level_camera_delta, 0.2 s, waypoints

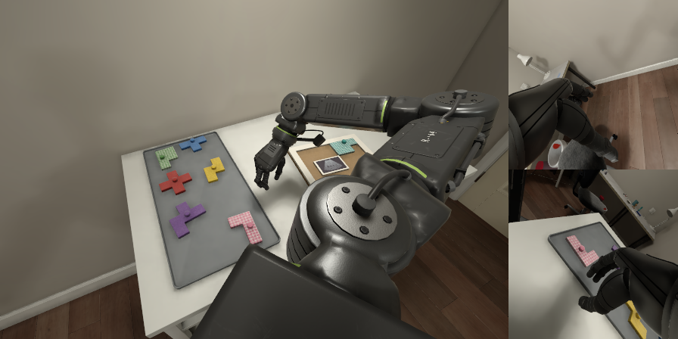R 45 490 429, 1 100 0, -75 1 -66, 31, tips 12 17 104, 20 61 106, 5 61 105, -8 34 55, -18 33 50. L -402 311 -329, 0 100 0, 87 0 -49, 81, tips 13 10 103, 18 -89 104, 3 -90 105, -11 -90 102, -24 -88 86. Base. Head -61 46. Camera 1366, 0 72 69, 100 0 0

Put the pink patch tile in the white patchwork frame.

R462505444500461501499t500501500i500500500m499500499r500500499l500500499 L500500500 B500500500
